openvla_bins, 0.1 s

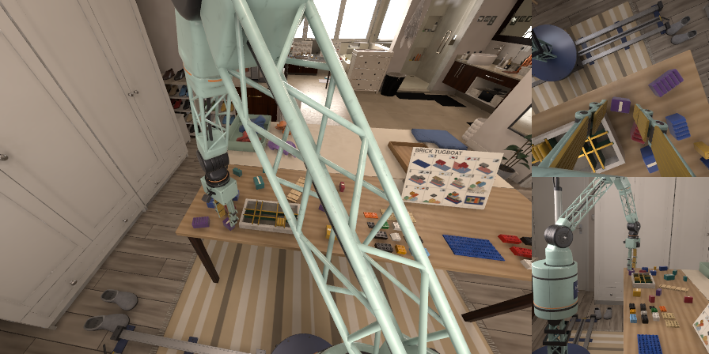R -180 186 840, 0 74 67, -78 -42 46, 66. Base. Camera 783, 0 -74 -67

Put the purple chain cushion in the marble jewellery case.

128 131 131 128 128 128 96 128 128 128
